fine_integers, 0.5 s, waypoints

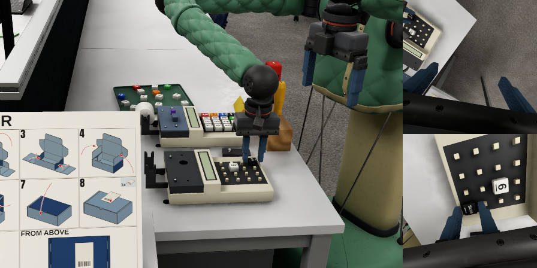R 653 189 58, 0 0 -100, 91 -42 0, 30. L 716 466 353, 0 0 -100, 0 100 0, 110. Base. Camera 1479 1145 711, -51 -74 -43, -84 55 5
65262,18868,5782,26427,16965,45,2992,71603,46625,35323,-2,-31392,-6,11000,0,0,0

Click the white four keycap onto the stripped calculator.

63607,14135,8251,24921,19080,3,2992,71561,46617,35354,-2,-31407,-18,11000,-2,-8,-7
